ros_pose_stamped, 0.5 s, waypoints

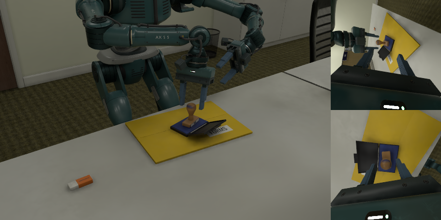R 562 -121 94, 11 -18 -98, -86 -51 0, 55. L 490 66 129, 17 -90 -41, -8 40 -91, 66. Camera 1288 -694 584, -73 48 -49, 55 84 0
right_pose: {position: {x: 0.5620, y: -0.1208, z: 0.0944}, orientation: {x: 0.863, y: -0.494, z: 0.093, w: 0.051}}
right_gripper: {position: 0.0550}
left_pose: {position: {x: 0.4904, y: 0.0664, z: 0.1290}, orientation: {x: -0.081, y: 0.835, z: -0.541, w: 0.052}}
left_gripper: {position: 0.0663}

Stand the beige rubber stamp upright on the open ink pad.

right_pose: {position: {x: 0.5566, y: -0.1121, z: 0.1788}, orientation: {x: 0.863, y: -0.494, z: 0.092, w: 0.051}}
right_gripper: {position: 0.0800}
left_pose: {position: {x: 0.4902, y: 0.0666, z: 0.1290}, orientation: {x: -0.081, y: 0.835, z: -0.541, w: 0.052}}
